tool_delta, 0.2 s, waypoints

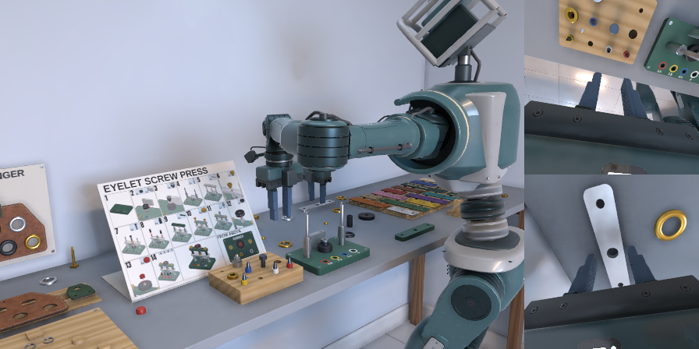R 200 507 1779, 2 100 1, 62 -1 -78, 47. L 35 347 1100, 0 100 1, 76 -1 65, 31. Base. Camera 540, -1 22 98, 100 3 0

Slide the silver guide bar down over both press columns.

R498501508 L500500500 B500500500
